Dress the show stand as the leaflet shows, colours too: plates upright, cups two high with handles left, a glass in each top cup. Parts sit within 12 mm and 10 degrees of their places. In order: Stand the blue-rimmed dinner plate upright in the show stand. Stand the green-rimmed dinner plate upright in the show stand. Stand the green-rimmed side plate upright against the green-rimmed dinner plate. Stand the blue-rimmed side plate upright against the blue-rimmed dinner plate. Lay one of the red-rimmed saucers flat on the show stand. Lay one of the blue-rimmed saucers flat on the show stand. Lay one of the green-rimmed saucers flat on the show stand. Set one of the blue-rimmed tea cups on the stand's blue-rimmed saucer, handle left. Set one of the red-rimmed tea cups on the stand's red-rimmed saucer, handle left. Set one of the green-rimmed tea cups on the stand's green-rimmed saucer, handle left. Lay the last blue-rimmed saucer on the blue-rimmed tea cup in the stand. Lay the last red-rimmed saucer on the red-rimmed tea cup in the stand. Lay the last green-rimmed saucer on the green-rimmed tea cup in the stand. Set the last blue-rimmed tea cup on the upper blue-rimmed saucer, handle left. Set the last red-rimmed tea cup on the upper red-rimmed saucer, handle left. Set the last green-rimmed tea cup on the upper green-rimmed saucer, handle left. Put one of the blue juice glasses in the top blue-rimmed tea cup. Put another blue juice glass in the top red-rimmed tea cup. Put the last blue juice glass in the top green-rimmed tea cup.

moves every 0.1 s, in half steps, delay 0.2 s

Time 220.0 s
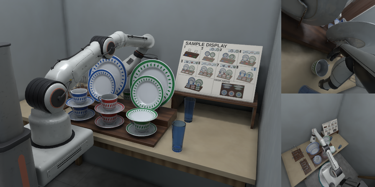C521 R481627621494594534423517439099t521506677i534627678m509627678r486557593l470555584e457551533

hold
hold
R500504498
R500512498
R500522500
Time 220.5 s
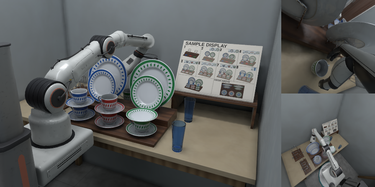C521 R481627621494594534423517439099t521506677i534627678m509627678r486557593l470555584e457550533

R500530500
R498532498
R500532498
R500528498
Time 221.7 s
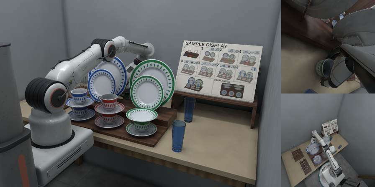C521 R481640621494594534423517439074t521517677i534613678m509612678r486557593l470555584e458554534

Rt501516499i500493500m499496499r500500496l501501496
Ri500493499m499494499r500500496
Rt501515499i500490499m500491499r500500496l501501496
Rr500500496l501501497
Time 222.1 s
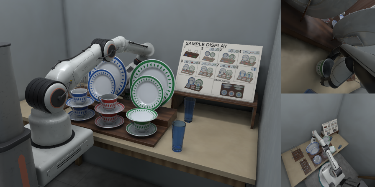C521 R481640621494594534423517439073t522519676i533614678m509612678r486557591l470556582e457554534

Ri499490499r500501496l500501497
R500498498500500498500r499501496l500501497
hold
Rr499501496l500501497
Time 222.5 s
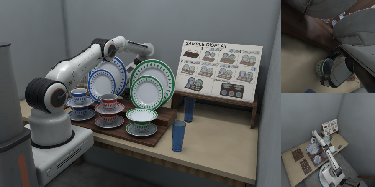C521 R481640621494594534423517439072t522519677i534613678m509611678r486558586l470557578e457554534

hold
R500494498r500501497l500501497
R500488496r500502498
R503468494502502502500
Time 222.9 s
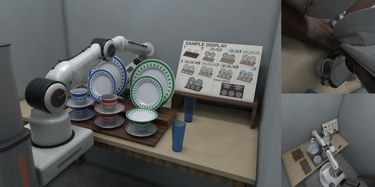C521 R481640621494594534423518439072t522519677i534613678m509611678r486559581l469559574e457553534

R507446491502504502500
R515420487500508502500
R522402484500512504500
R530394481502514504500
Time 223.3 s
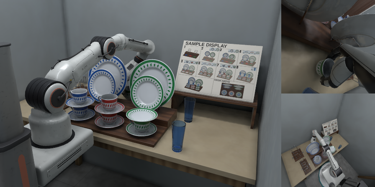C521 R482634620494593535422517440072t522519677i534613678m509611678r486560580l469559572e457550532

R532394479502514504500
R532392477502514502500
R529398475504512502500
R521396466504512500500
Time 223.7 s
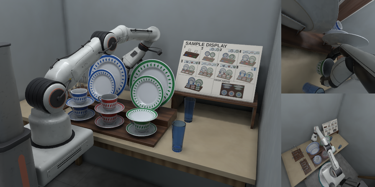C521 R488612617495593537416516448072t522519677i534613678m509611678r486560580l469559572e460544528

R514398457502512500500
R503400448500510502500
R494408439500508502500
R483418428500508500500
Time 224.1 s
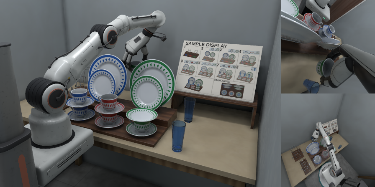C521 R493589611498592540411517457072t522519677i534613678m509611678r486560580l469559572e461535521

R474430417498506500500
R467448406496504500500
R465464400496504498500
R468486394494502497500
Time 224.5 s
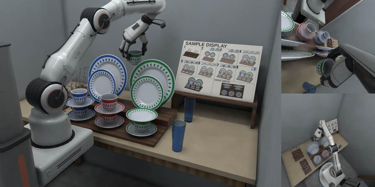C521 R491571596500591540409517462072t522519677i534613678m509611678r486560580l469559572e454517507

R476506395494502499500
R490528397494502499500
R502542396494502499500
R514552399494500499500
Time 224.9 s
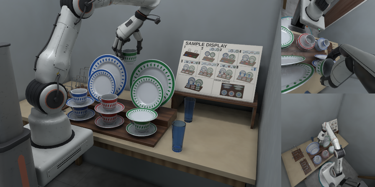C521 R485568575503592539408518465072t522519677i534613678m509611678r486560580l469559572e441502489

R521556404494500499500
R525560406
R529562406494500501500
R531562407
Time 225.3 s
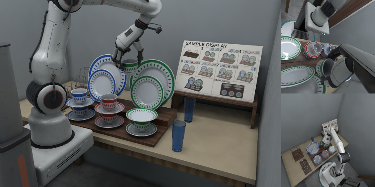C521 R487578554505592538408519465072t522519677i534613678m509611678r486560580l469559572e435497478

R531562409496500500500
R533562411
R533562411496500500500
R532560419
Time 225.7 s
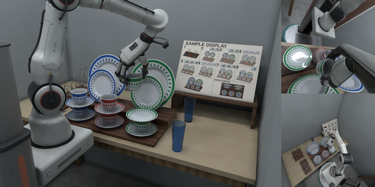C521 R494591534504593537408518465072t522519677i534613678m509611678r486560580l469559572e435497473

R527556428496500500500
R519542450
R511528469
R505512486
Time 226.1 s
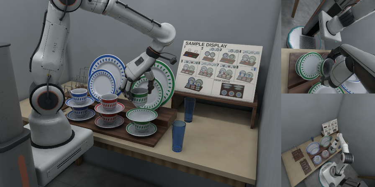C521 R501603517504593536408518465072t522519677i534613678m509611678r486560580l469559572e438497471

hold
hold
hold
hold
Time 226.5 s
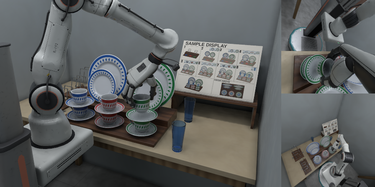C521 R502607513504593536408518465072t522519677i534613678m509611678r486560580l469559572e440498471

hold
R498500502
hold
hold
hold
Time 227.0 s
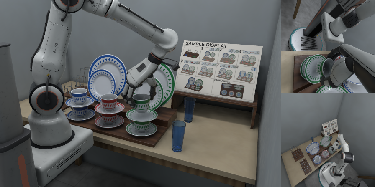C521 R502608513505594535408518465072t522519677i534613678m509611678r486560580l469559572e440498471

R500510500498500502500
R502522500
R504530500498500502500
R502530500500500502500t500511499i499493499m500494498
R500522500500500502500t500504500i500498500m500498500
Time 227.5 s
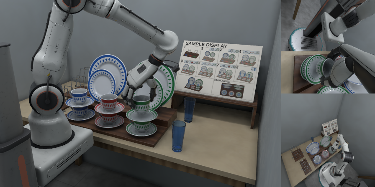C521 R502610513504594534408516465072t522519677i534613678m509611678r486560580l469559572e442498472

R500512500t500499500i500501500m500501500
R498502500t500499500i500501500m500501500
Rt500498500i500502500m500502500
Rt500498500i500502500m500502500
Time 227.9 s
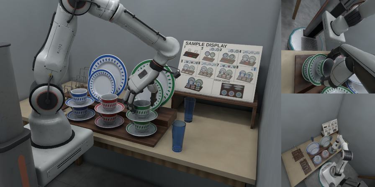C521 R503615513502594534408515465074t522518677i534614678m509612678r486560580l469559572e445500473

Rt500495500i500505500m500507500r500499502l500499502
Rt500490500i500510500m500512500r500496504
Rt500492500r500498508l501497507
Rr500499506l501498504
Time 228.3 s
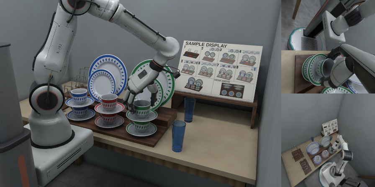C521 R503615513503594534408515465080t522515677i534617678m509616678r486560580l469559573e445500473

Rt500499500r500500504l502497505
R500494500r500500503l501498504
R500484500r500500503
R498470498r500500503l500500502
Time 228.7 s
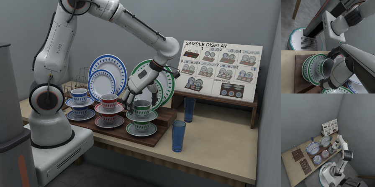C521 R503615513503594534408515465097t521507677i534625678m509626678r486557588l470556579e445500473

R498458498500498500500r500500503l500501502
R498450500r500500503
R497448506500496500500t500503500i500497500m500497500l500501502
R494452516498490496500t500505500i500495500m500495500
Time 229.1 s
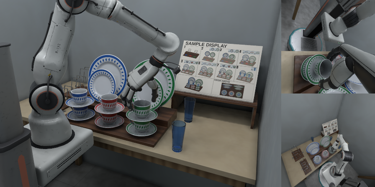C521 R503610513502594534408515464097t521507677i534625678m509626678r486557592l470555583e443499472

R489458527499484494500t500505500i500495500m500495500
R482464542497476492500t500505500i500495500m500495500
R478468556497468490500t500504500i500495500m500495500l501500500
R473472568497466488500t500504500
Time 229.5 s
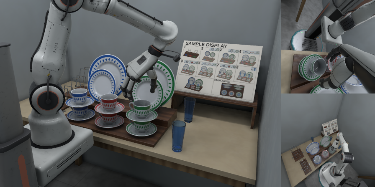C521 R502599516503594534411517458089t522511677i534621678m509621678r486557594l469556584e438497472

R471472574497466488500
R468472579497466488500t500508500i499496500m500496499r500500497l500500498
R468472583497464488500t500501500i500499500m500499500r499500500l500499500
R470472585499464488500i500501500m500501500r500500501l500500501
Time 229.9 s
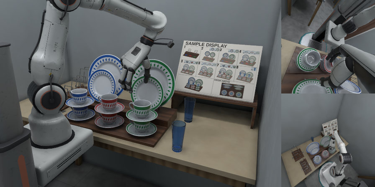C521 R496593530503595532426523437079t522516677i534616678m509617678r486557594l470556584e435497475

R472472584499466488500
R474472584499466488500
R474472584499466488500
R476474582499464490500
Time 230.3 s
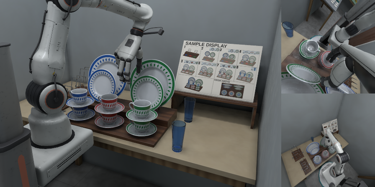C521 R490587548503595530448527419077t522517677i534616678m509616678r486557594l470555585e433498482

R478474578499464490500
R483474577501464488500
R485476575501466488500
R487480571501466490500
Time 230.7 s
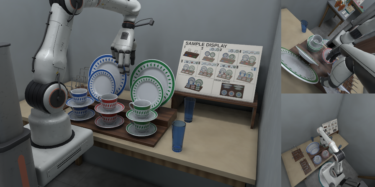C521 R484582567503596528474528408078t522517677i534616678m509616678r486557594l470556585e434501491

R491484567501464490500
R496488564501464488500
R498492560501464488500
R504496559501464488500
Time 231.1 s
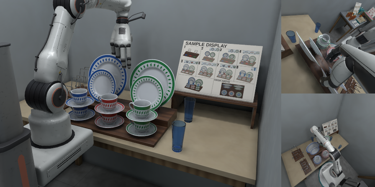C521 R482577583503596528502528404078t522517677i534616678m509616678r486557594l470556585e433505501

R511502555501464488500
R515510556501464488500
R517516554501466488500
R521522554501466488500
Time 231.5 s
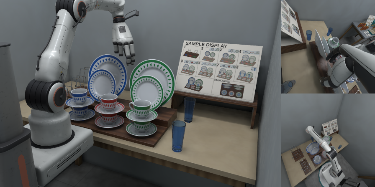C521 R482577596503596528530526408078t522517677i534616678m509617678r486557594l470556585e432509509

R525530555501464486500
R527538557499464486500
R528544559499464488500
R532550561499464488500
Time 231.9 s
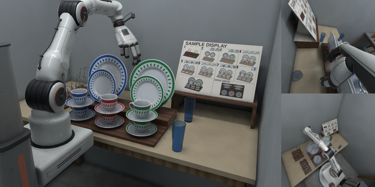C521 R486582609503596528555522419078t522517677i534616678m509617678r486557594l470556585e432514515

R532552559499466488500
R532556559499466488500
R530558561499464488500
R528558559499464488500
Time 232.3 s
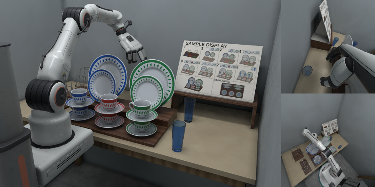C521 R492593622504596526576514437078t522517677i534616678m509617678r486557594l470556585e433521522

R527558555499466488500
R526556547501468488500
R521548536501470490500
R514534523501478492500
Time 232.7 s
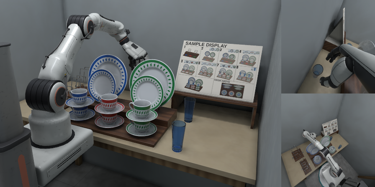C521 R498606635505597524591505459078t522517677i534616678m509617678r486557594l470556585e435529529

R511520513501488494500
R506508503
hold
R502498496502500500500
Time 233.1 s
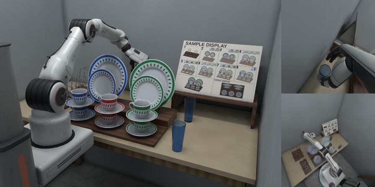C521 R501614642507597524597500475078t522517677i534616678m509617678r486557594l470556585e436532531

hold
R500500498
R498504498
R498512496
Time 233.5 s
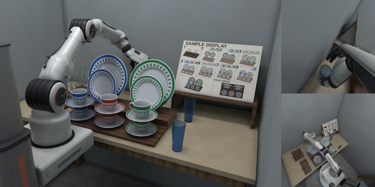C521 R501615642507597525597500476078t522517677i534616678m509617678r486557594l470556585e436532531

R498524496
R498530496
R498532496
R498530498t500503500i500497500m500497500
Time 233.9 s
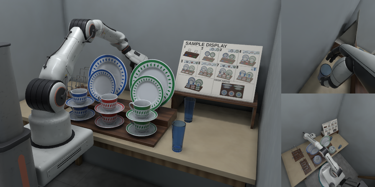C521 R501618641507597525597500475078t522517677i534616678m509617678r486557594l470556585e436532531

R500520498502500500500t500509500i500492500m500491500
R500510498t500512500i500488500m500488500
Rt500511500i500488500m500488500
Rt500510500i500489500m500489500
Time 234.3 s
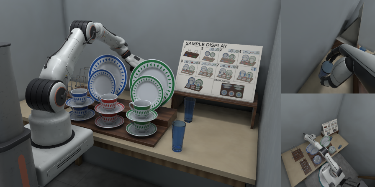C521 R501624641507597525597500475071t522520677i534612678m509613678r486557594l470556585e436534532

Rt500507500i500495500m499500500
Rt500501499i500500499m500499499
Rt500507498i499498499m500496498r500500497l500500497
Rt501512498i499493499m500491498r500500496l501500496
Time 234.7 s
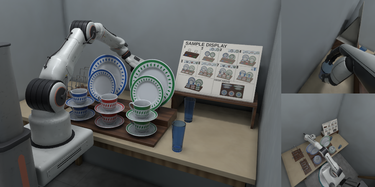C521 R501624641507596526597500475052t522530677i534601678m509604679r486557594l470556585e436534532

Rt501513498i499493499r500500496l501501496
Rt501514498i499492499m500491498r500500496l501501496
Rt501515498r500500496l501501496
Rt501515497r500501496
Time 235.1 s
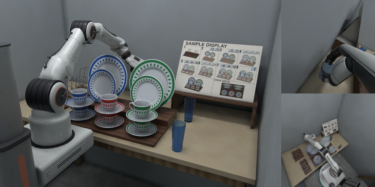C521 R501625641507596525597500475050t522530677i534600678m509602678r486557590l470556581e436534532

Rr500501496l500501497
hold
Rr499501496l500501497
hold
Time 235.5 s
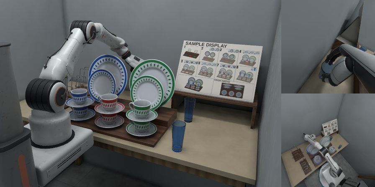C521 R501625641507596525597500475050t522530676i534600678m509602678r486558584l470558576e436534532

R500496496r499501497l500501497
hold
Rr500502498l500501499
hold
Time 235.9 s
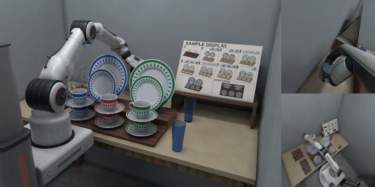C521 R501625641507596525597500475050t522530676i534600678m509602678r486559581l469559573e436533532

hold
R500492498
R500484496
R499464492500502502500
R495442485498502502500
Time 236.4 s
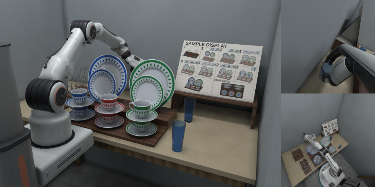C521 R501624641507596525597500475050t522530676i534600678m509602678r486560580l469560572e436533532

R492416475498502500500
R489400465498502500500
R488394457496504502500
R487396452496504502500
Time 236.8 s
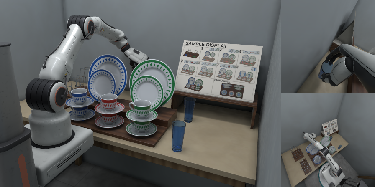C521 R500610638507597525597500474050t522530676i534600678m509602678r486560580l469560572e435528529

R485398448494504501500
R483398444494504501500
R484400442494502501500
R482404440494502501500
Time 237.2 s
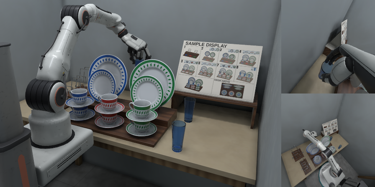C521 R497588627507597522596500471050t522530676i534600678m509602678r486560580l469560572e432517519

R480406438492502501500
R476406435492502503500
R470410433494504503500
R467416430494504501500
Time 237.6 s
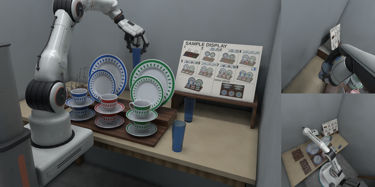C521 R493568615506598518595499470050t522530676i534600678m509602678r486560580l469560572e429509509

R457424425494504501500
R449432423496504500500
R437446424498506498500
R427462425500506498500
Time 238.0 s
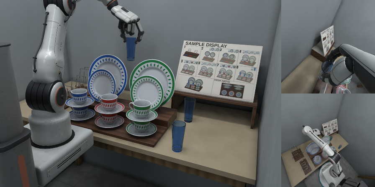C521 R485551600506599515594499467050t522530676i534600678m509602678r486560580l469560572e425502497

R416486430504506498500
R410504433506506499500
R407522439506506501500
R409534441506506503500
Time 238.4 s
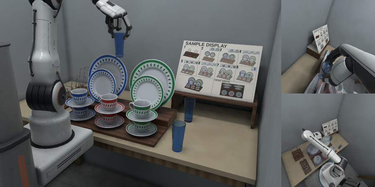C521 R468545585509598519593498463050t522530676i534600678m509602678r486560580l469560572e418496480

R413544439
R416546438500504502500
R418552438
R421556440
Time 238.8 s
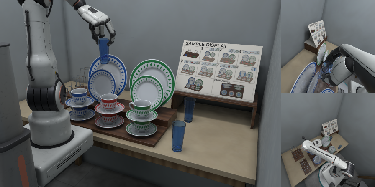C521 R449552572510597523592500460050t522530676i534600678m509602678r486560580l469560572e415494464

R425560442
R425562444500502502500
R431566447
R440564454500500502500
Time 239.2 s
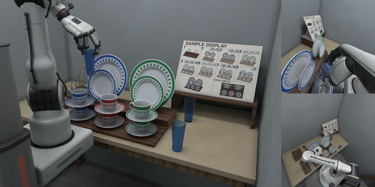C521 R432564559511597523591499459050t522530676i534600678m509602678r486560580l469560572e417494454

R459550468
R474532479
R489514491
hold
